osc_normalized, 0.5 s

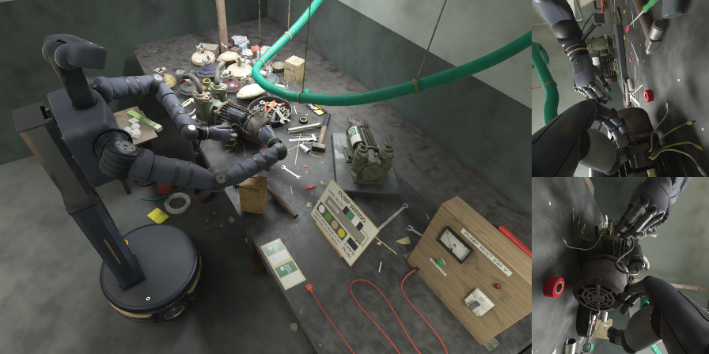R 732 -104 895, 73 49 -47, -44 87 23, 26, tips 15 26 125, 24 67 125, 6 67 125, -10 40 66, -22 39 59. L 583 16 880, 73 43 -53, -57 82 -11, 16, tips 18 -31 124, 24 -63 125, 7 -60 125, -10 -43 56, -22 -41 51. Base. Camera 33 -1117 1932, 37 57 -73, 83 -55 0

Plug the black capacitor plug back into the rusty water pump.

[0.028, 0.004, -0.015, 0.030, -0.004, -0.014, 0.45, 0.000, 0.000, 0.000, 0.000, 0.000, 0.000, 0.000, 0.000, 0.000, 0.000, 0.000, 0.000, 0.000, 0.000, 0.000, 0.050, 0.096, 0.084, 0.280, -0.294, -0.144, 1.00, -0.008, 0.000, 0.000, 0.000, 0.000, 0.000, 0.000, 0.000, 0.000, 0.000, 0.000, 0.000, 0.000, 0.000, 0.000, 0.000, 0.000, 0.000]
